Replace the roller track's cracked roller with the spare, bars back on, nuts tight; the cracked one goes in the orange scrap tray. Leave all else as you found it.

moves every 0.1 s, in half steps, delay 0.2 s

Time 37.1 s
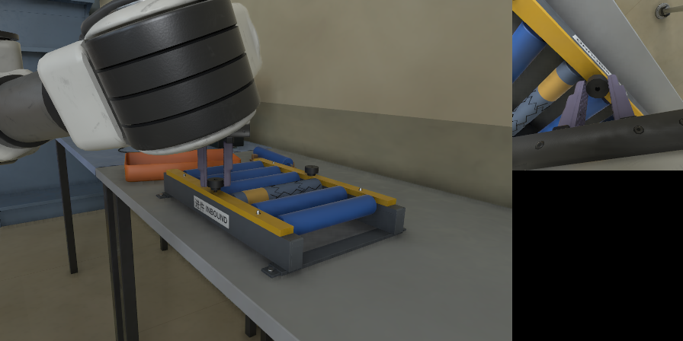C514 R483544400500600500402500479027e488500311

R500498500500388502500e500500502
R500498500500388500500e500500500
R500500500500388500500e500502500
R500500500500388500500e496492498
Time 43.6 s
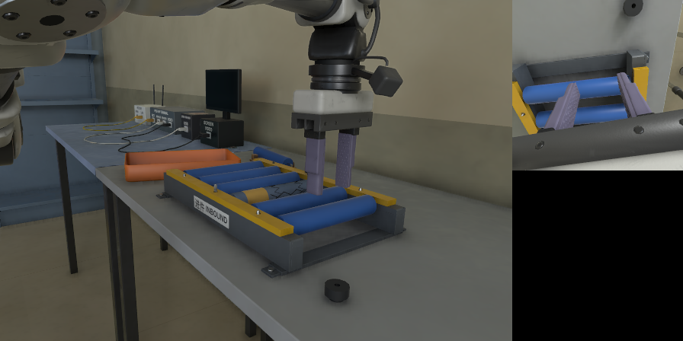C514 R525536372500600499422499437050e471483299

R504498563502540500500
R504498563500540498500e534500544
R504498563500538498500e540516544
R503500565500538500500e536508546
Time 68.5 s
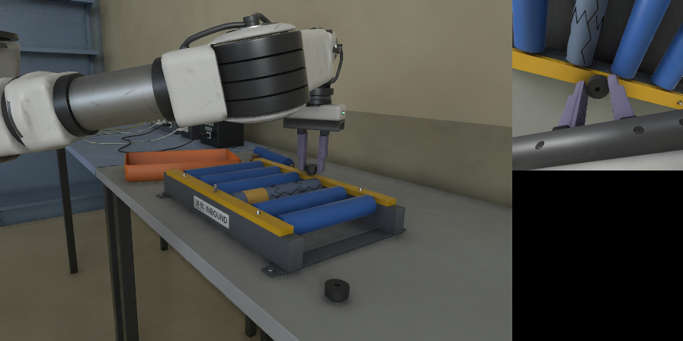C514 R528545432500600501406500534027e501499346

R500498500498388502500e502508504
R500498500498386502500
R500498500498386502500e502506504
R500496500498388502500
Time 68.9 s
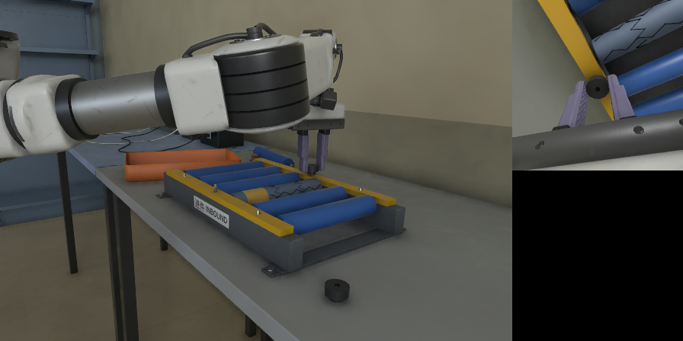C514 R528544432500600500411500455027e502502346

R500496500498388502500e502508504
R500496500498388502500e498490500
R500496500498388502500e496474500
R500496500498388502500
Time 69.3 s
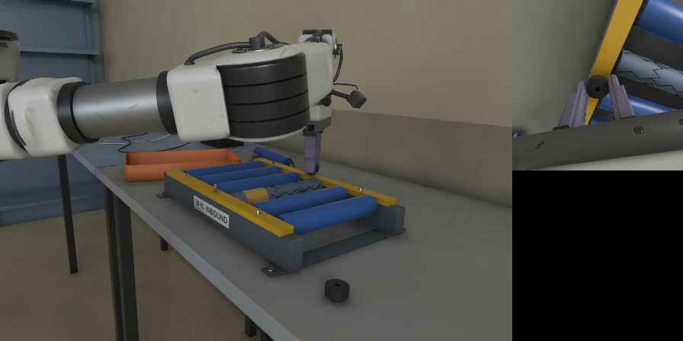C514 R528544432500600500472501404027e502504347

R500496500498388502500e501502506
R500496500498386500500
R500496500498394500500e502506504
R500496500498434500500
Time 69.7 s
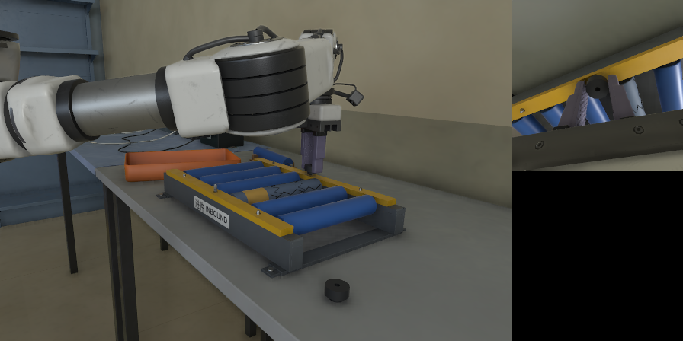C514 R528544432500600500551501414027e502502346

R500496500498474500500
hold
hold
R500498500500500498510
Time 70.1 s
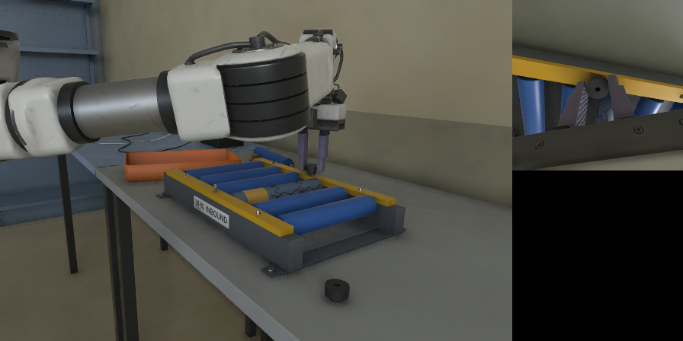C514 R528544432500600500587500450027e502504347

R500502500500506498507
R500502500500544500500e498492498
R500502500500586500500
R500500498500608498500e498490498
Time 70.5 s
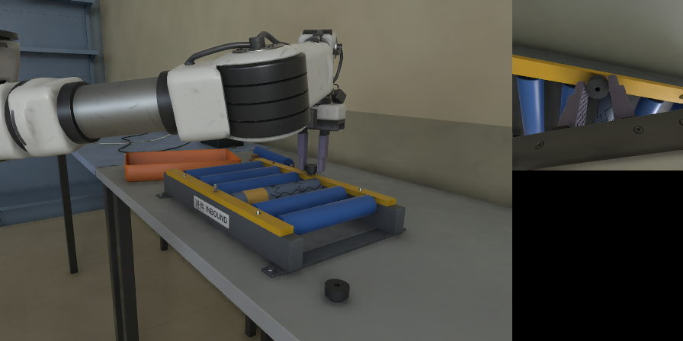C514 R528544432500600500586500449034e502504347

R500500500500612498500
R500500500500612498500e498486500
R500500500500612500500
R500500500500612500500e496484498
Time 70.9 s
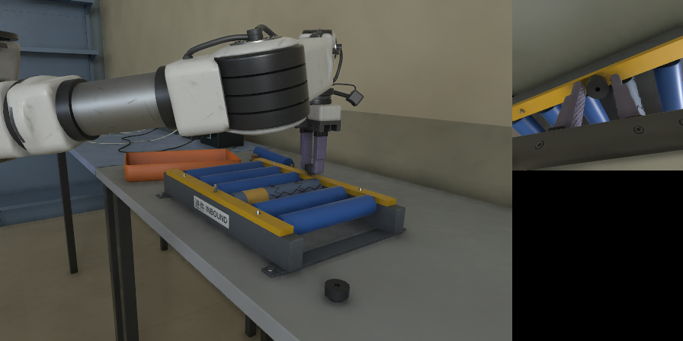C514 R528544432500600500532500405034e502502346

R500500500500612498500
R500500500500612498500e496484498
R500500500502612498500
R500500500502614498500e496482498
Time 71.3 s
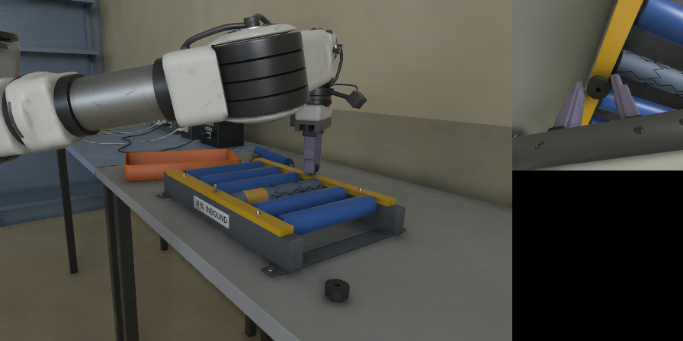C514 R528545432500600500453500412034e501499346

R500500500500612500500
R500498500500612500500e496480502
R500500500502612498500
R500500498502612498500e494480495
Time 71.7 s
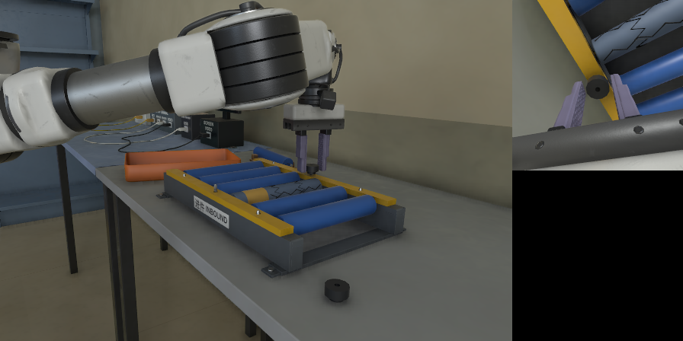C514 R528545432500600500403500474034e501496346

R500500498502612500500
R500498500500612500500e494478501
R500500500500612498500
R500498500500612498500e492472501
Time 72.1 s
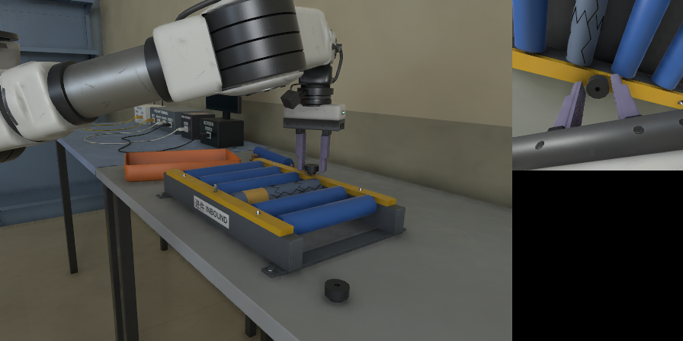C514 R528545432500600500415500553034e500492346

R500500500502614498500
R502500500502614498500e494478503
R500502500502612500500e500500500
R500498500502612500500
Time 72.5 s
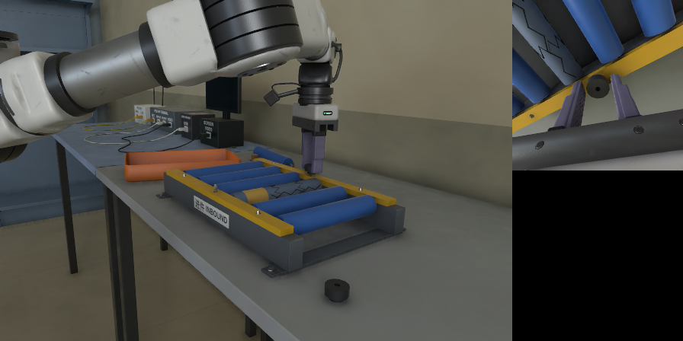C514 R528544432500600500481500598034e498487346

R500500500500612500500
R500500500500612498500e502504500
R500500500500612498500
R500500500502612498500
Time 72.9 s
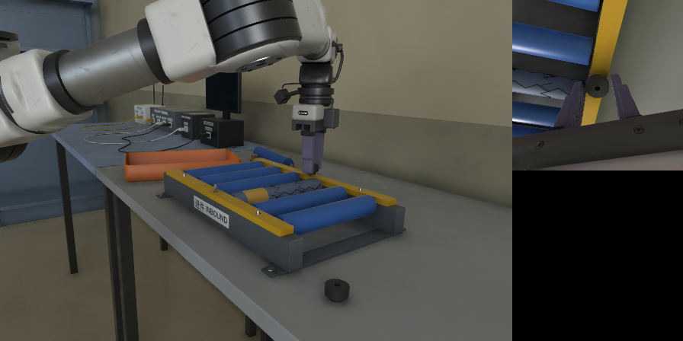C514 R528545432500600500559500581034e498486346

R500498500502606498488
R500500500500568500500
R500500500500520500500
R500500500500460500500e500502500
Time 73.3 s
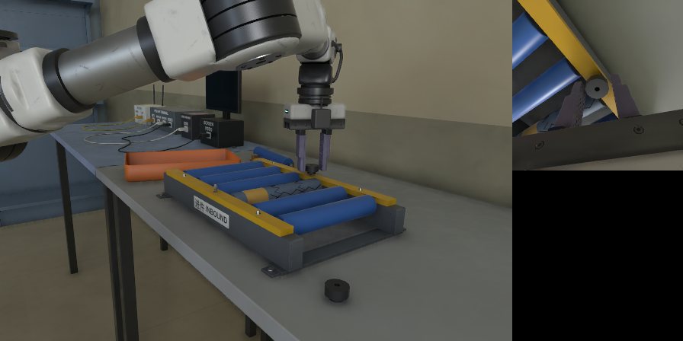C514 R528544432500600500599500513034e498485346

R502500500500414500500
R502500500500392500500
R500500500500388502494e508524499
R500500500498388502500
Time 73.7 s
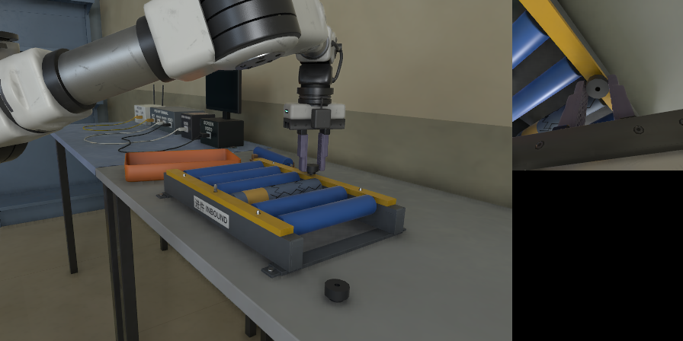C514 R528545432500600500595500532027e498486346

R500500500498386502500e506518503
R500500500498386502500
R500500500498388502500e504516500
R500500500498388502500
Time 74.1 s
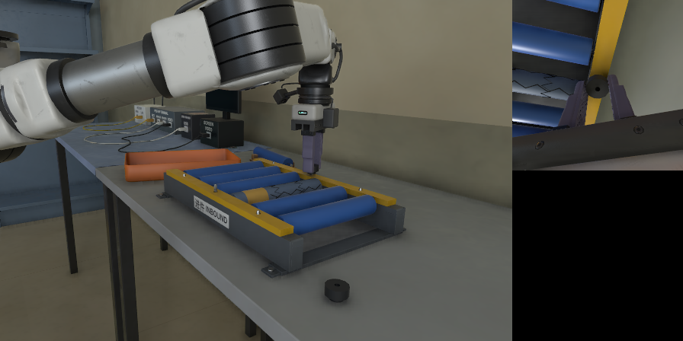C514 R528544432500600500541500591027e500491346

R500498500500388502500e504516500
R500500500500388502500
R500500500500388500500e504514502
R500500500498388500500
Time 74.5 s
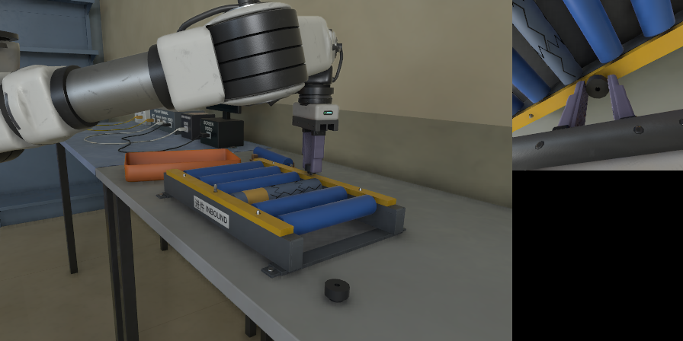C514 R528544432500600500461500592027e501495346

R500498500498388500500e502512500
R500500500500388502500
R500500500500388502500e502510500
R500500500498388502500
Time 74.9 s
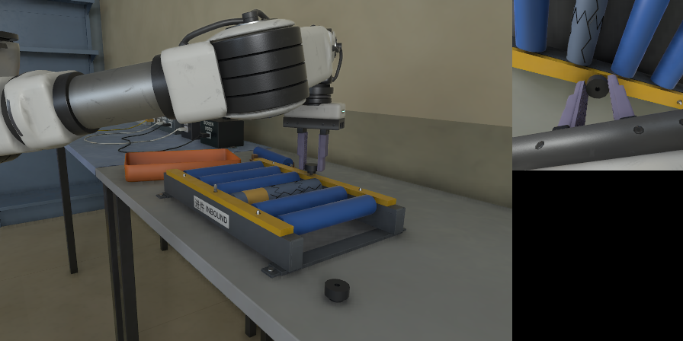C514 R528544432500600500406500534027e501498346

R500500500498388500500
R500500500500386500500e502510500
R500498500500386502500
R500498500500388502500e502504504
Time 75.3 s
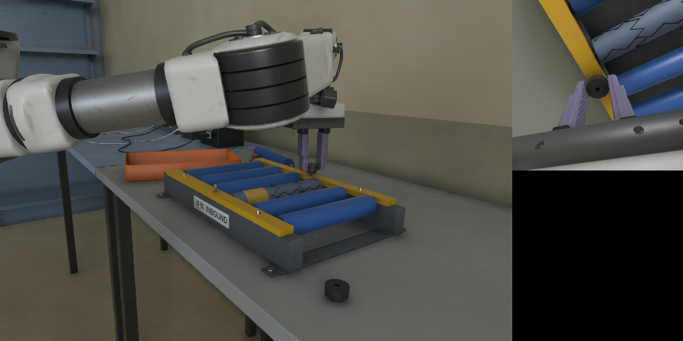C514 R528544432500600500411500455027e502502347

R500500500500388500500
R500500500500388500500e500500500
R500500500498388500500e496482496
R500498500498388500500e498480502
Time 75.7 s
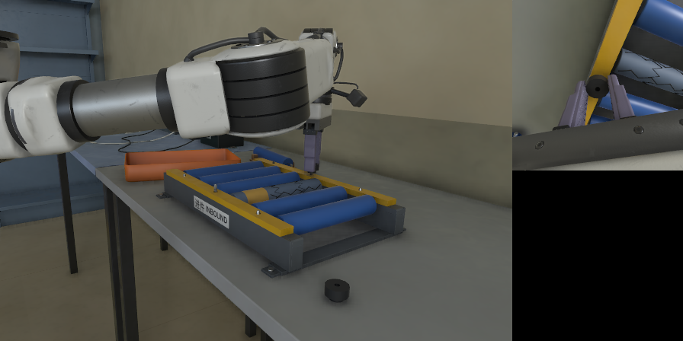C514 R528544432500600500473500404027e502503347

R500498500500388502500
R500500500500388502500e502508502
R500500500500394502500
R500500500500432500500
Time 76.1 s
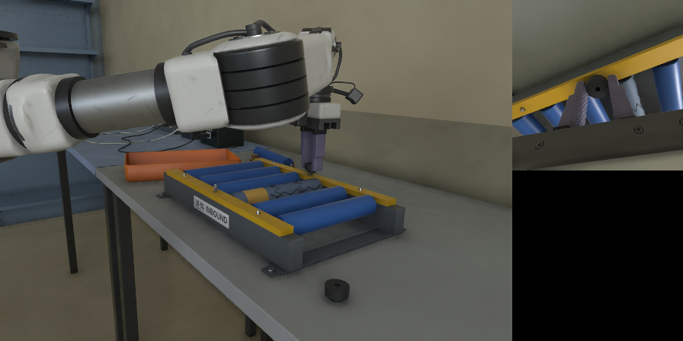C514 R528544432500600500552500414027e502501347

hold
R500500500
R500498500500500500500
hold
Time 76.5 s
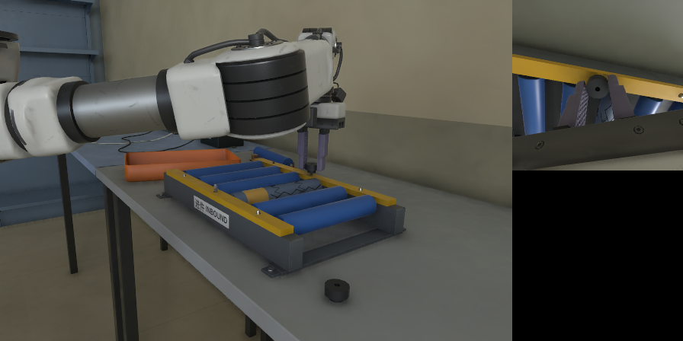C514 R528544432500600500587500450027e502503347

R500498500
R500490500500502500500
R500478500500504500500
R502468496500510500500
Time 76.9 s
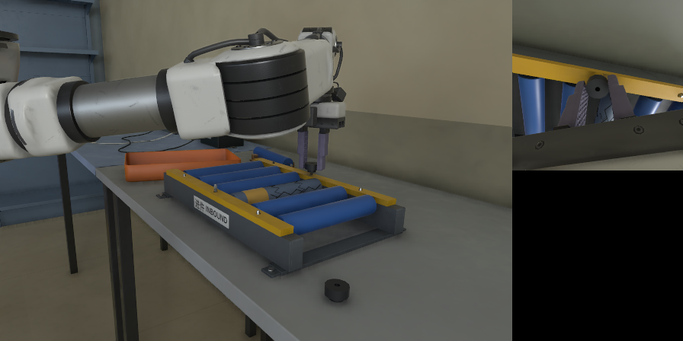C514 R528543432500600500587500450027e502503347

R507466489500516500500
R519474468500524500500e494480481
R534484447500532500500e492484465
R545494430500536500500e491494455
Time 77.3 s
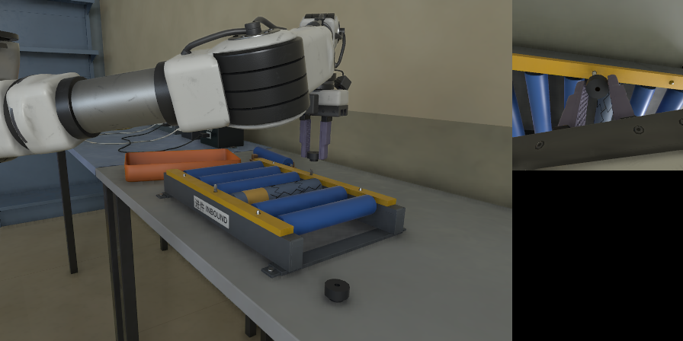C514 R529537430500600500582500442027e502500347

R552500421500538500500e485484448
R555504417500538500500e481470450
R555502417500538500500e481480452
R553502417500540500500e486494460
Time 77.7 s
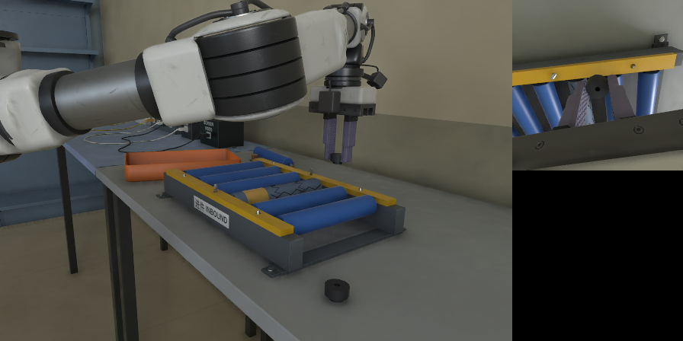C514 R539536415500600500564500423027e499497338

R553502417500540500500e486498462
R553502417498538498500
R555502417498538498500
R553504417500538500500
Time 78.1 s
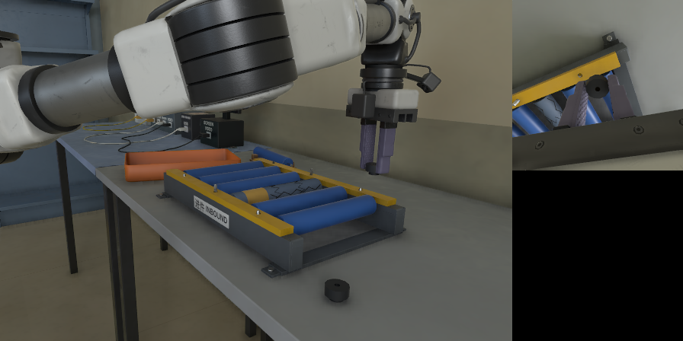C514 R551536397500600500539500408027e496495329

R550508421500538500500e492502481
R543520434500538500500e493504485
R536536447498538498500e495514485
R522562466498538498500e498528484
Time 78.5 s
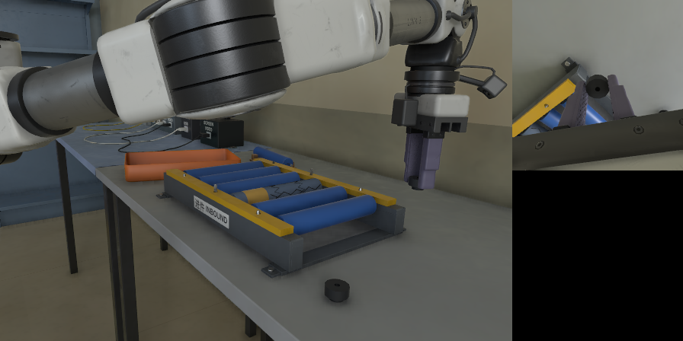C514 R562538381500600500512500401027e494496324

R512578483500538498500e501536486
R503578494500532500500e499536488
R500564500500526500500
R500544502500516500500
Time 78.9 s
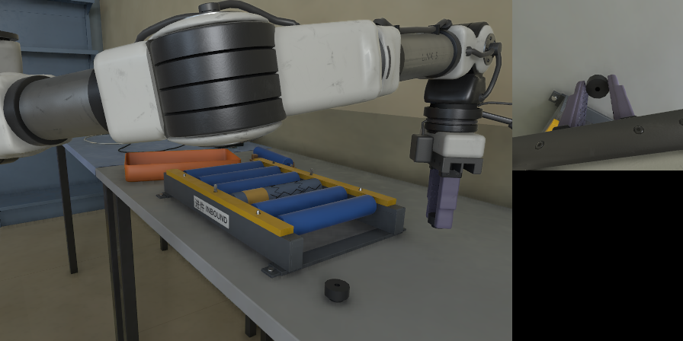C514 R566551374500600500484500401027e494501321

R500526502500506500512
R500512500
R500504500500500500500
hold
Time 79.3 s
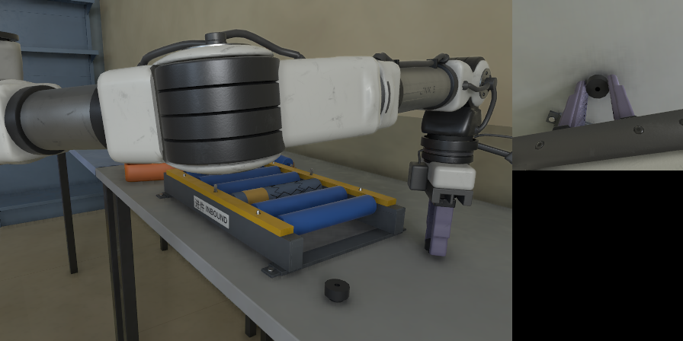C514 R566559374500600500474500403027e494506320

hold
hold
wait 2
R500482500
R500462500500502500500
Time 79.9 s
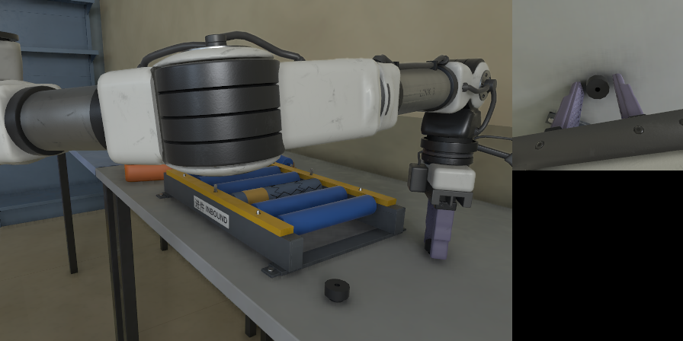C514 R566560374500600500474500403039e494506320

R500434502500508500500e499464508
R497416506500516500500e495450510
R486418519500522500500
R474434538500526500496
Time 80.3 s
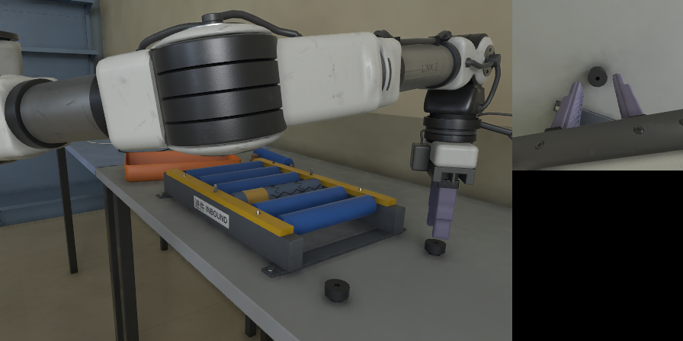C514 R566550375500600500470500404039e494503321

R461458562500526500500
R450478579500526500500e504484519
R443492589500524500500e506484523
R441498590500524500500e507488527
